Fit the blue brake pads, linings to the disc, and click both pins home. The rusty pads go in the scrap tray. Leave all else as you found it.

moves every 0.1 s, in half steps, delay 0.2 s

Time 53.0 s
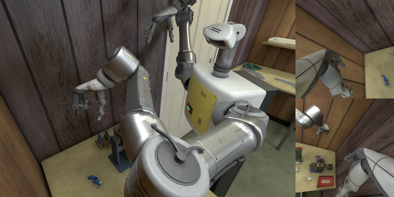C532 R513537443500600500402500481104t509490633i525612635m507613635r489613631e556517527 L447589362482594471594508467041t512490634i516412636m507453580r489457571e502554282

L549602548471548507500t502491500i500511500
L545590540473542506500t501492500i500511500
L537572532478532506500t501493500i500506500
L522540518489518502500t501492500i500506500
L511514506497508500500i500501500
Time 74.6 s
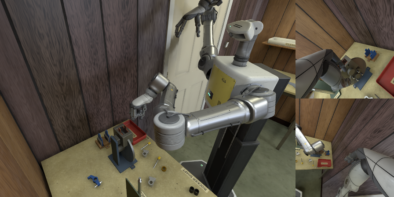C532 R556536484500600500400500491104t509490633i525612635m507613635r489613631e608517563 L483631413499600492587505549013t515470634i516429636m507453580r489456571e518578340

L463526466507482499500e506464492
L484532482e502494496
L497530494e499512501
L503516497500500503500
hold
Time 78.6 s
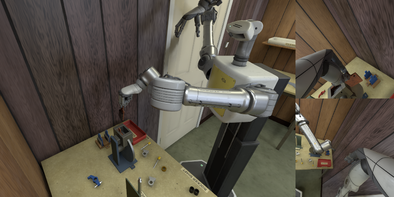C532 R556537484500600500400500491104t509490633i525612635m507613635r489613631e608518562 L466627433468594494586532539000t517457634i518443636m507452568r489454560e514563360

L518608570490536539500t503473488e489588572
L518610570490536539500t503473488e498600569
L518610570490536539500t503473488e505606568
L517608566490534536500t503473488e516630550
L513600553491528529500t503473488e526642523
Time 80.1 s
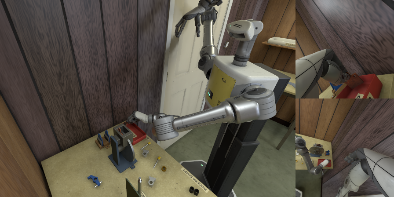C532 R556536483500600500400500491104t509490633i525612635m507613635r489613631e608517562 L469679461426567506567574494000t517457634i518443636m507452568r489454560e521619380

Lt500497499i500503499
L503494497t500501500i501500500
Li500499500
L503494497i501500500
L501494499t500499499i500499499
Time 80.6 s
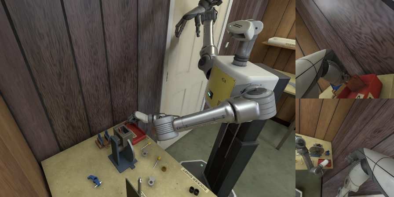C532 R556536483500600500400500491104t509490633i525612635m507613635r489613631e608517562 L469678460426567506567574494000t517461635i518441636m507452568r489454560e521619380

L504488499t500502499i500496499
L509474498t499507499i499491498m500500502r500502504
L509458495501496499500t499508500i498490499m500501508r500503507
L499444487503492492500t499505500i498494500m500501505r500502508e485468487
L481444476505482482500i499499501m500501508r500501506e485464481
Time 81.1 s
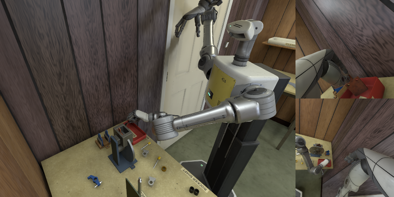C532 R556536484500600500400500491104t509490633i525612635m507613635r489613631e608517562 L470674460426567506567574495007t516466634i517434635m507452570r489456564e520617379

L451454461510470467500t500499501m500500506r500500504e488470475
L428468447515460457500t500498500i500502500r500500503e491478475
L415474439517454453500e491476484
L414480438517454453500t500498500m500500501e492478497
L414486438515458454500m500500501e493480504
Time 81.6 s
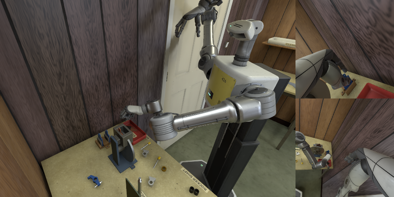C532 R556537483500600500400500491104t509490633i525612635m507613635r489613631e608517562 L457664450450586496584550522007t516466634i517433635m507453579r489457571e517609373

L417496438513462458500e495482513
L420502438513466464500e495484524
L420508438511468468500
L421514439510470469500
L433522447508474474500
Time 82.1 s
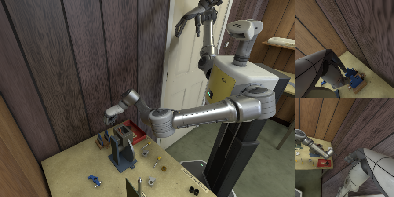C532 R556536483500600500400500491104t509490633i525612635m507613635r489613631e608517562 L437665434486599497583514555006t516465634i517433635m507453580r489456571e515605376

L456534464505484485500
L480542481502492493500
L496542490
L502532496
L503516494
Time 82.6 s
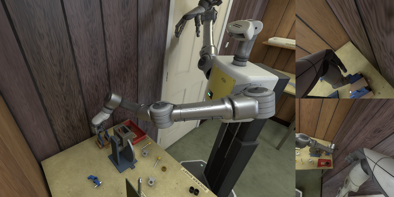C532 R556536484500600500400500491104t509490633i525612635m507613635r489613631e608517562 L427674427501600500576499565006t516465634i517433635m507453580r489456571e517607390

L503504497
hold
hold
L504498499t500497500i500502500
L504500499t501495500i501505500
L503502497
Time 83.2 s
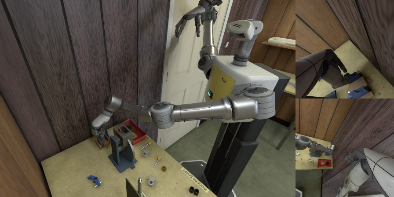C532 R556536484500600500400500491104t509490633i525612635m507613635r489613631e608517562 L427676427500600500576500565006t516465634i517433635m507453580r489456571e518608391

Lt501495500i501505500
L503500497t500496500i500505500
L506500497t501496500i500505500
Lt501496500i501505500
Lt500495498i501505498
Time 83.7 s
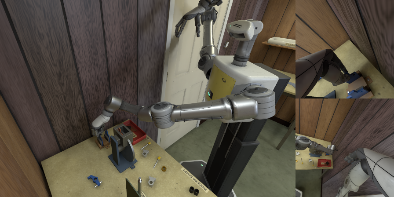C532 R556536484500600500400500491104t509490633i525612635m507613635r489613631e608517562 L427677427500600500576500565000t517459635i517440636m507453580r489456571e518609392

L503498497t502485494i503516493m500500497r500500497
Lt503475489i505525488
Lt503473487i505526486m500500496r500500497
Lt503473488i505526487m500500497r500500497
Lt503473488m500500497r500500497
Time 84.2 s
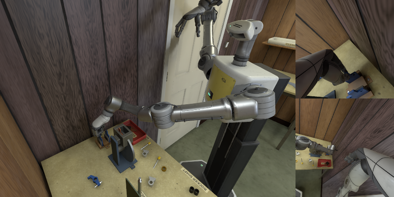C532 R556536483500600500400500491104t509490633i525612635m507613635r489613631e608517562 L427677427500600500576500565000t517457634i518442635m507453577r489456568e518609392

Lt503474488m500500497r500500497
L504496496t503473488m500500497r500499497
Lt503474488m500500497r500499497
Lt503474488m500500497r500499497
L504496499t503474488m500500497r500499497
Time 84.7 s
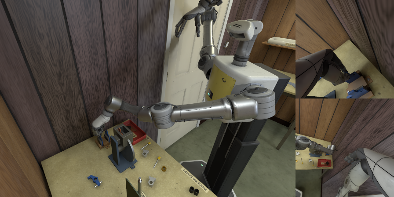C532 R556536484500600500400500491104t509490633i525612635m507613635r489613631e608517562 L427677427500600500576500565000t517456634i518442635m507453572r489456564e518609391

Lt503474488m500500497
L504486499t503474488m500499498r500499499
L503470497t503474488m500499498r500499499
L503452497t503474488e489472485
L506438497t503474488e485466481
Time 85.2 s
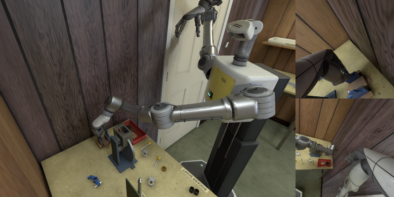C532 R556536484500600500400500491104t509490633i525612635m507613635r489613631e608517562 L427675427500600500576500565000t517456634i518442635m507452568r489454561e518608390

L509420495t503474488e484458471
L510402493t503474488e483450469
L512384492t503474488e485438465
L513374494t503474488
L520372490t503474488
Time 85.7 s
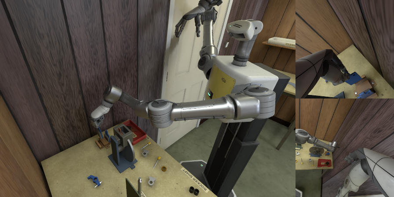C532 R556537483500600500400500491104t509490633i525612635m507613635r489613631e608517562 L428654426500600500576500565000t517456634i518442635m507451568r489454560e513596380

L532378485500500500500t503474488
L548390473t503474488e496448442
L568406462499500501500t503474488e501458426
L584424453496502501500t503474488e506456417
Re497498503 L595442449496502501500t503474488e513436410
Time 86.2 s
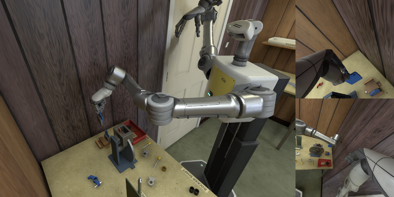C532 R556537484500600500400500491104t509490633i525612635m507613635r489613631e608517563 L437625421498600500576502565000t517456634i518442635m507451568r489454560e512583366

L595460449496500501500t503474488e520412415
L593474451496500501500t503474488e525408426
L584488456496500501500t503474488e527414443
L571502462496498501500t503474488e525426462
L560510468496498501500t503474488e521438476
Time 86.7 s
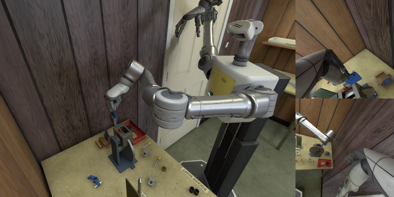C532 R556536483500600500400500491104t509490633i525612635m507613635r489613631e608518563 L460616409493600496576508564000t517456634i518442635m507451568r489454560e517563344

L551512473496500501500t503474488e517458480
L536508481t503474488e511482482
L518504490t503474488e503496494
Lt503474488
Lt503474488
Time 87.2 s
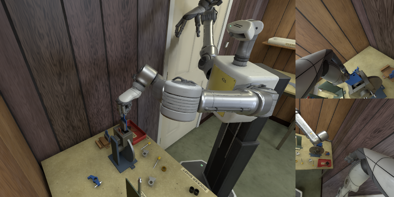C532 R556536483500600500400500491104t509490633i525612635m507613635r489613631e608518563 L470619403492599493576511564000t517456634i518442635m507451568r489454560e521554339

Lt503474488
L504496499t503474488
Lt503474488
L503500497500496500500t503474488
L503510497501492499500t503474488
L503518500504492496500t503474488
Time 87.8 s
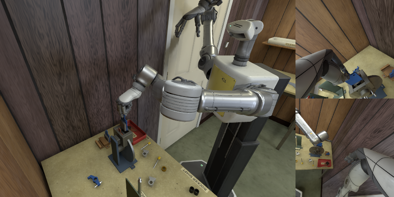C532 R556536483500600500400500491104t509490633i525612635m507613635r489613631e608517563 L470619403492599493576510564000t517456634i518442635m507451568r489454560e521554340

L501518499506492492500t503474488
L503516497509494489500t503474488
L504514499509498489500t503474488
L504516499507500493500t503474488
L506520500501500499500t503474488
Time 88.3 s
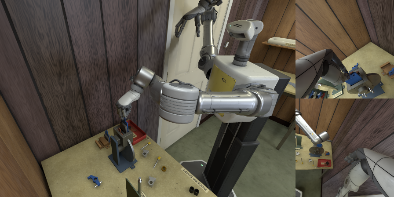C532 R556537484500600500400500491104t509490633i525612635m507613635r489613631e608517563 L471624403499600498572502569000t517456634i518442635m507451568r489454560e520558339

L507526502498500504500t503474488
L506528500497500506500t503474488
L506528500t503474488
L504530499497500503500t503474488
L504530499497500503500t503474488
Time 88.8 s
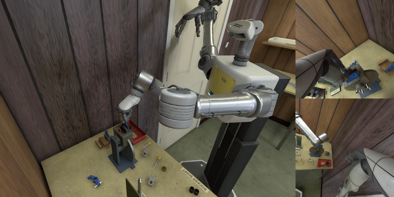C532 R556536484500600500400500491104t509490633i525612635m507613635r489613631e608517563 L471630404499600498572502569000t517456634i518442635m507451568r489454560e519562340

L503528500498500504500t503474488e495516507
L504522499498500504500t504474488e497508506
Lt504474488e498504504
Lt504474488
Lt504474488
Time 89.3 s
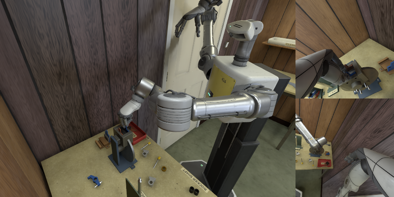C532 R556536483500600500400500491104t509490633i525612635m507613635r489613631e608518563 L472638404496600496572506569000t517456634i518442635m507451568r489454560e518565342

Lt504474488
L501498499t502487495i502514494
Lt500501500i500501500
L501496499i500499500
L503494497
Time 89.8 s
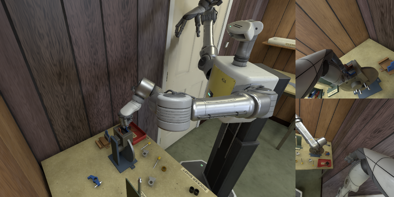C532 R556536483500600500400500491104t509490633i525612635m507613635r489613631e608518563 L471638404496600496572506569000t517457634i518441635m507451568r489454560e518566342

L503492497t500500499i500499500
hold
L503486497t499504500i499495500m500500501r500500501
L503472497t499507500i499493499m500500502r500502505
L492460491501502499500i499494500m500501508r500503507
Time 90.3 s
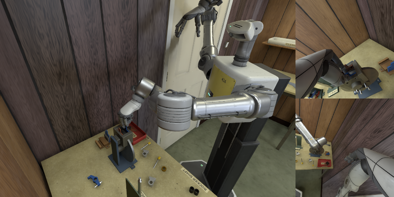C532 R556536483500600500400500491104t509490633i525612635m507613635r489613631e608518563 L472636404496600496572506569000t517460634i518439636m507451568r489454560e518565341

L476460476504506496500i499497500m500501505r500503507
L468480467506508495500m500501507r500501506
L470510467506508495500t500500501m500500506r500500504
L481530479
L493536490501502499500r500500501
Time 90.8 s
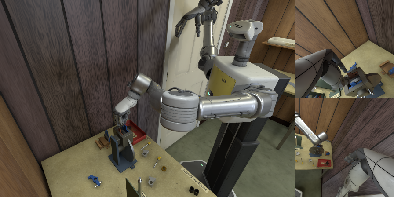C532 R556536483500600500400500491104t509490633i525612635m507613635r489613631e608518563 L466631399500600499575501566007t516466634i516433635m507453577r489457570e521562336

L500526497r500500501
L503512500
hold
hold
hold
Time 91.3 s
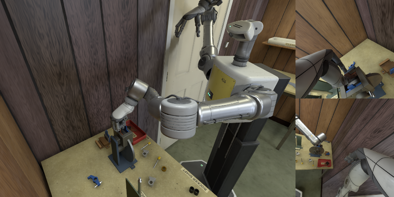C532 R556536484500600500400500491104t509490633i525612635m507613635r489613631e608518563 L465636398500600500576500565007t516466635i517433635m507453580r489457571e520566335

hold
L501500499
L501500499
L501500499
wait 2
L503500497t501496500i501503500
L503502497t501494500i501505500e500496500
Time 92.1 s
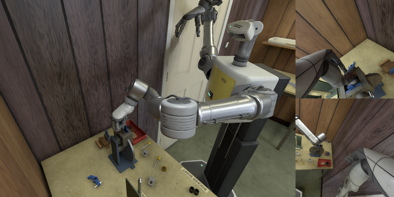C532 R556536483500600500400500491104t509490633i525612635m507613635r489613631e608518563 L464637398500600500576500565007t516466635i517433635m507453580r489457571e520566335

L501504499
L501502499t501495500i500505500
Lt501495500i500505500
Lt501495500i500505500
Lt500500499
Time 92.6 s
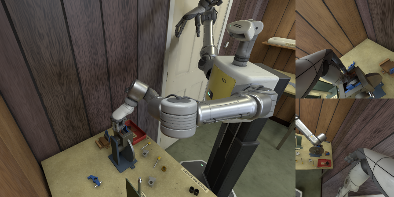C532 R556536483500600500400500491104t509490633i525612635m507613635r489613631e608518563 L464638398500600500576500565000t517458635i517439636m507453580r489457571e520566336

Lt501490496i502510496m500500499r500500499
Lt502479491i504520491m500500496r500500497
Lt503470486i505526486
Lt503472487m500500497r500500497
Lt503472487m500500497r500500497
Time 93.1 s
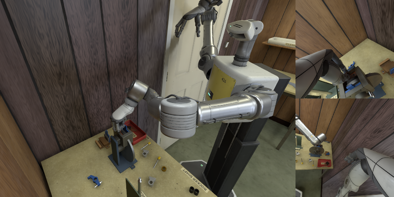C532 R556536483500600500400500491104t509490633i525612635m507613635r489613631e608518563 L464638398500600500576500565000t517457634i521443635m507453576r489457569e520566336

Lt503472487i503525487m500500497r500500497
Lt504472488m500500497r500500497
L504482499t504472488m500500497r500499497
L504466499t504472487m500500497r500499497
L501450499t504473487m500500497r500499497
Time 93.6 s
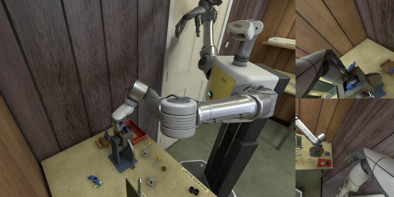C532 R556536483500600500400500491104t509490633i525612635m507613635r489613631e608518563 L464637398500600500576500565000t517457634i519442635m507452572r489456564e520565335

L501440499t504473487m500499497
L501428499t504473487r500499498
L503420500500502500500t504473487e510454499
L505420514498504504500t504473487r500498499e507452510
L507428534498508510500t504473487e500460521
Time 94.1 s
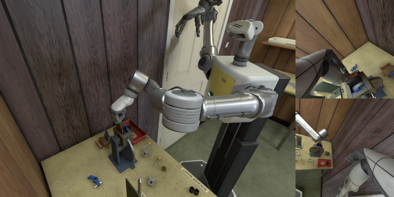C532 R556536483500600500400500491104t509490633i525612635m507613635r489613631e608518563 L464621398500600500576500565000t517456634i519442635m507451568r489455561e522557335

L509460570495516518500t504473487e486480545
L513494601490526528500t504473488e473504568
L523536609488532535500t504473488e467528573
L530564599487536539500e468544569
L539594578488536540500e470566559
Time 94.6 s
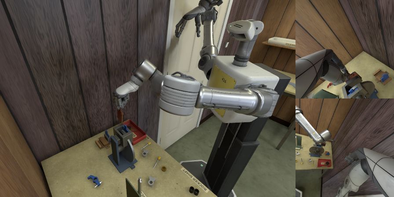C532 R556536484500600500400500491104t509490633i525612635m507613635r489613631e608517563 L466615417481598495584519550000t517456634i519442635m507451568r489453560e518553347

L544610560490536539500e474582558
L544618552490536539500e477590556
L543620550488536538500e483596564
Re497500500 L543620550488534538500e489598575
L540620550490534539500e498610566
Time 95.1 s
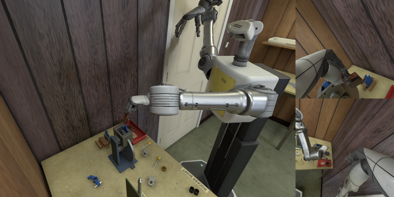C532 R556536483500600500400500491104t509490633i525612635m507613635r489613631e608518562 L474642434447585496583553519000t517456634i519442635m507451568r489453560e512573364

L536612543491532535500e511632539
L530604533493526528500e524644511
L519588518496516517500e527622494
L510568505e526590487
L501550499e524568481
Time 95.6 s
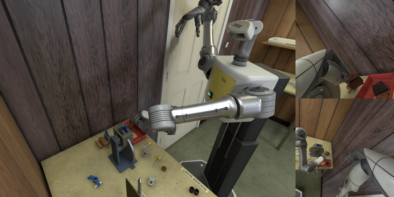C532 R556536483500600500400500491104t509490633i525612635m507613635r489613631e608517562 L482670445426567505567574495000t517456634i519442635m507451568r489453560e515605373

L500540497500500500500e522558480
L500522497e515536487
L502506496
hold
hold
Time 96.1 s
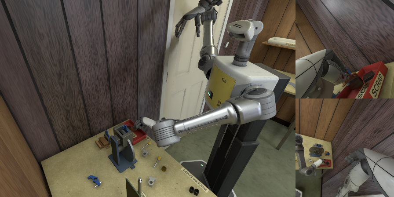C532 R556536484500600500400500491104t509490633i525612635m507613635r489613631e608517563 L482679446426567506567574495000t517456634i519442635m507451568r489453560e520617370

Lt503485494i502515494e503506494
Lt500499500i500501500
L503496497t500501500i500499500e506514489
L504494499e508514488
L504494499t500500499i500500499e505510490
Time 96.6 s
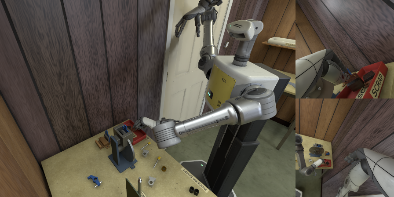C532 R556536484500600500400500491104t509490633i525612635m507613635r489613631e608517563 L482679445426567506567574495000t517458634i519440636m507451568r489453560e521619368

L504492499t500500499
L507478499t500503499i500496499
L507458496t499507500i498493500m500502504r500502505
L495444494503492492500m500503505e488468487
L475440490507482481500t499504501i498497501m500501508r500501506e488466487
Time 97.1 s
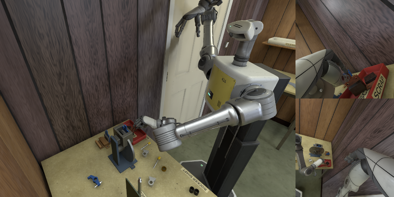C532 R556536484500600500400500491104t509490633i525612635m507613635r489613631e608517562 L483674445426567506567574495002t517462634i518436635m507452569r489454561e520618366

L444450489512466465500r500501506e491472490
L417466483515456454500m500500504r500501505e493482498
L402474481517452447500t500499500m499500502r500501504e488470511
L396480478517452447500m499500502e486466521
L395488476517454450500m500500502e488472535
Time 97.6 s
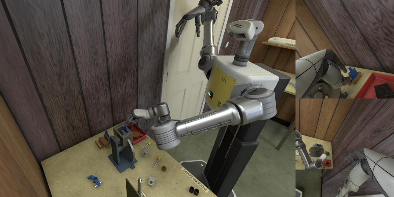C532 R556537484500600500400500491104t509490633i525612635m507613635r489613631e608517563 L467664442452588495584548524007t516466635i517433636m507454577r489456570e518611365

L394500475516456455500m500500502e492482548
L392508473515460460500m500499502e492484566
L399518475515464462500e497484581
L429530481511474474500e503498578
L458542487506486486500
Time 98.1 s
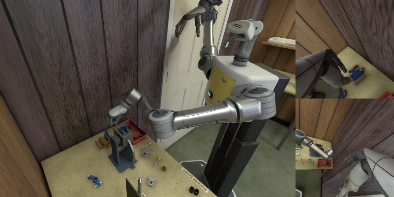C532 R556536483500600500400500491104t509490633i525612635m507613635r489613631e608517562 L442666436493600498580507559006t516466634i517433636m507453580r489456571e516605378

L485546492502494496500
L496538493
L502524496
hold
hold
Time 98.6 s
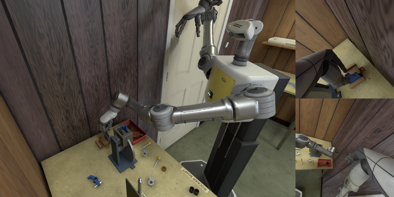C532 R556536483500600500400500491104t509490633i525612635m507613635r489613631e608517562 L436676435500600500576500565006t516465634i517433636m507453580r489456571e518609387

hold
Lt501496500i501505500
L503502497t501495500i501506500
Lt501495500i501506500
L503502497t501495500i501506500
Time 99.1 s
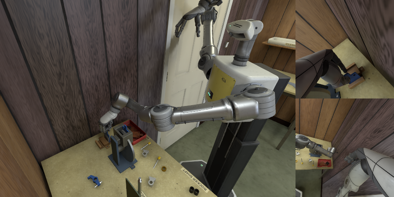C532 R556536484500600500400500491104t509490633i525612635m507613635r489613631e608517563 L436676435500600500576500565002t516463634i517437636m507453580r489456571e518609388

L501500499t501495500i501506500
Lt501495500i500505499
Lt501494498i501507497
L503498497t502484493i503517492m500500497r500500497
Lt503474488i505526487
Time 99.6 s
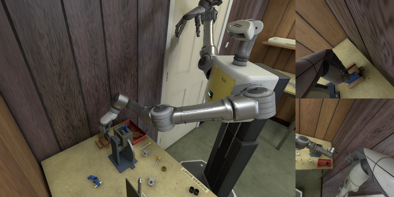C532 R556536483500600500400500491104t509490633i525612635m507613635r489613631e608517563 L436677435500600500576500565000t517459635i518442636m507453580r489456571e518610388

Lt503473487i505528486m500500496r500500497
Lt503474488m500500497r500500497
Lt503474488m500500497r500500497
Lt503474488m500500497r500500497
L504494499t503474488m500500497r500499497
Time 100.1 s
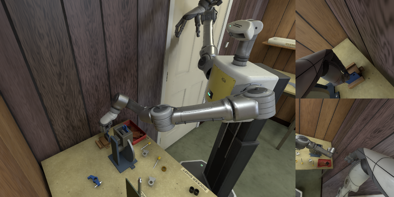C532 R556536483500600500400500491104t509490633i525612635m507613635r489613631e608517563 L436677435500600500576500565000t517457634i518443635m507453575r489456566e518610388

L504480499t502474488m500500497r500499497
L503462497t502474488m500500497r500499497
L503446497500510500500t502474488m500500497r500499497
L503436497500522500500t502474488m500500497e484464461
L506434495500544500500t502474488m500499497r500499499e482458433
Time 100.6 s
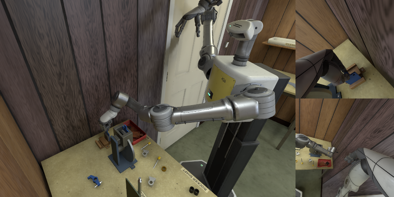C532 R556536484500600500400500491104t509490633i525612635m507613635r489613631e608517563 L436671435500600500578500563000t517457634i518443635m507452570r489455562e517607385

L505434493501562499500t502474488r500499499e486458416
L506434492501572499500t502474488e492458410
L506434492501576499500t502474488e496456415
L507434493501576499500t502474488e501454421
L506432495501576499500t502474488e503452432
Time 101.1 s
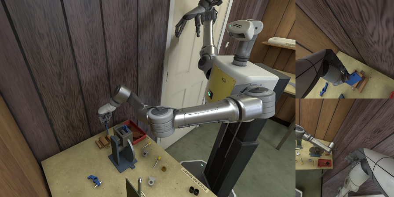C532 R556536483500600500400500491104t509490633i525612635m507613635r489613631e608517563 L437655434500600500599500516000t517457634i518443635m507451568r489454560e514596364

L506432495501576499500t502474488e504454445
L505432493501576499500t502474488e505452455
L508436490503576500500t502474488e506452459
L509438489503576500500t502474488
L513442485503576500500t502474488
